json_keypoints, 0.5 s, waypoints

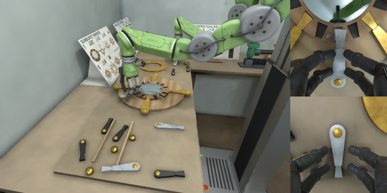R 389 -467 854, 0 0 -100, 97 -24 0, 31, tips 18 -23 146, 18 24 146, -18 23 147, -18 -23 146. L 600 92 876, -1 1 -100, -69 72 1, 11, tips 19 15 145, 18 -13 145, -18 -17 146, -18 18 146. Base. Camera 398 822 1304, 15 -84 -52, -98 -17 0
{"right": {"points": [389.7, -466.8, 974.4, 364.7, -460.5, 854.5, 414.1, -472.5, 854.3], "thumb": [18.4, -23.1, 146.2], "index": [18.4, 23.7, 146.2], "middle": [-18.4, 23.2, 146.6], "ring": [-18.4, -23.4, 146.4]}, "left": {"points": [600.9, 91.4, 995.6, 589.3, 103.4, 875.7, 611.0, 80.8, 875.4], "thumb": [18.7, 14.8, 145.1], "index": [18.4, -12.5, 144.9], "middle": [-18.4, -16.8, 145.8], "ring": [-18.4, 18.0, 145.8]}, "base": [0.0, 0.0, 0.000]}

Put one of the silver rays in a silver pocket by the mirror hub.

{"right": {"points": [389.9, -466.4, 974.5, 364.9, -460.0, 854.6, 414.3, -472.1, 854.5], "index": [18.4, 23.8, 146.1], "middle": [-18.4, 23.5, 146.7], "ring": [-18.4, -23.1, 146.7]}, "left": {"points": [601.4, 89.7, 985.4, 594.4, 97.0, 865.5, 608.4, 82.8, 865.4], "thumb": [18.8, 6.8, 142.1], "index": [18.4, 0.5, 139.9], "middle": [-18.4, 1.2, 138.8], "ring": [-18.4, -1.0, 138.8]}, "base": [0.1, 0.0, 0.000]}
